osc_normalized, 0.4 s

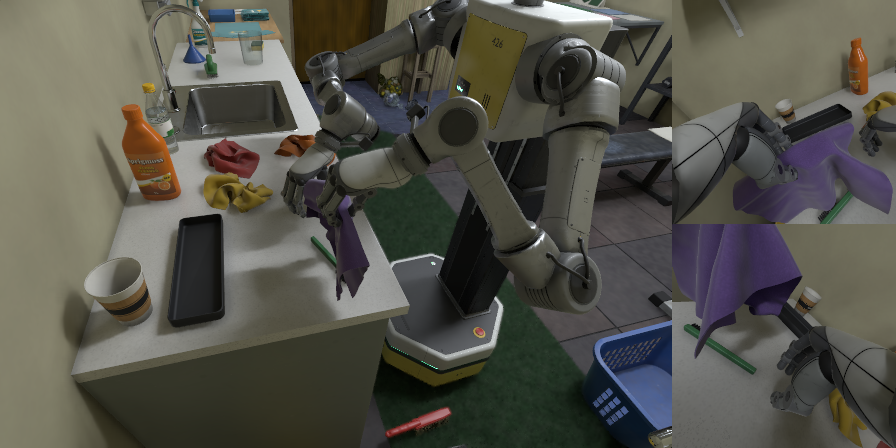R 590 114 982, 3 10 -99, 92 38 7, 35, tips 14 25 134, 25 76 135, 7 76 135, -12 77 131. L 580 306 1125, 21 -24 -95, -98 -3 -21, 19, tips 14 -25 136, 25 -61 136, 6 -61 135, -12 -61 132. Base. Camera 727 755 1505, -23 -72 -66, -96 28 3

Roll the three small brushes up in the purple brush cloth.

[0.017, 0.218, -0.086, -0.003, 0.084, -0.035, 0.33, 0.000, 0.000, 0.000, 0.000, 0.000, 0.000, 0.000, 0.000, 0.000, 0.000, 0.000, 0.000, 0.023, 0.034, 0.007, 0.000, 0.000, 0.000, 0.91, 0.000, 0.000, 0.000, 0.000, 0.000, 0.000, 0.000, 0.000, 0.000, 0.000, 0.000, 0.000, 0.000, 0.000, 0.000]
